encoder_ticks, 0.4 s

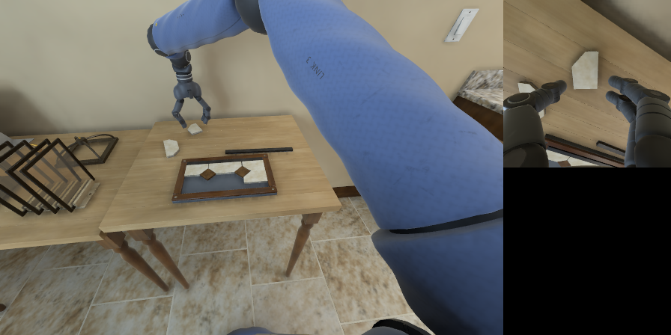R joints 117 -12 -136 55 -60 51 -134, 940 167 55, -2 0 -100, 41 -91 -1, 72, tips 0 -48 176, 15 46 178, -15 46 178. Torso joints 483. Base. Head -6 43. Camera 140 -9 484, 73 -8 -68, -11 -99 0
3380,1907,498,2669,1370,2633,520,72,0,-48,176,15,46,178,-15,46,178,483,0,0,2048,1976,2533

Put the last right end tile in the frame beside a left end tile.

3351,1885,496,2610,1340,2633,432,72,0,-48,177,15,47,178,-15,46,178,483,0,0,2048,1976,2533
